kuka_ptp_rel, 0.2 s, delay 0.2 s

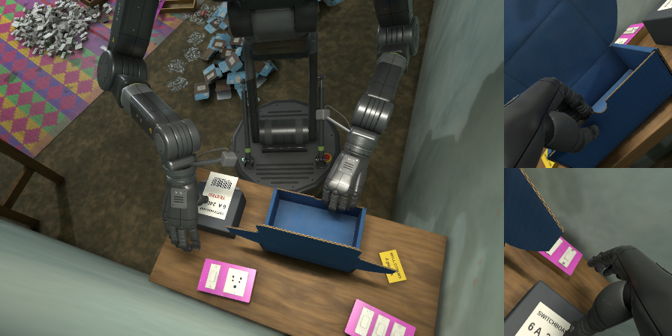R joints 44 27 -47 92 21 -80 48, 562 -165 127, 1 0 -100, 99 -11 1, 96, tips 15 -10 124, 21 103 125, 4 104 125, -12 104 122, -28 101 104. L joints 9 19 -18 105 24 -50 -7, 497 138 76, 33 -10 -94, -83 45 -34, 0, tips 16 -40 124, 21 -54 125, 3 -51 125, -13 -49 122, -27 -50 109. Torso joints 379. Base. Camera 763 60 865, -41 -13 -90, -4 99 -13

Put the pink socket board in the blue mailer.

R: PTP_REL {A1 3.24, A2 -6.34, A3 -0.79, A4 -13.28, A5 -2.31, A6 6.10, A7 -0.20}
L: PTP_REL {A1 -1.49, A2 1.81, A3 0.87, A4 0.77, A5 1.71, A6 0.98, A7 -0.47}
L: GRIP(0.3)
